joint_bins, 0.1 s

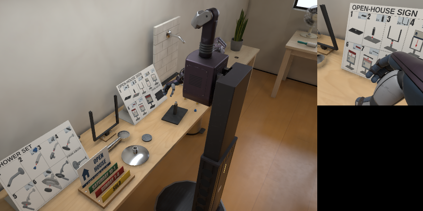R joints 70 74 -123 104 24 7 95, 381 -236 197, -13 62 -78, 99 10 -8, 37, tips 13 14 105, 18 64 105, 3 64 105, -10 65 102, -23 66 92. Torso joints 837. Base. Camera -391 1053 1161, 45 -68 -58, -83 -56 3

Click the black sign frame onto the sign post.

120 122 145 138 130 106 128 117 128 128 128 128 128 128 128 128 128 128 128 128 128 128 128 128 128 128 128
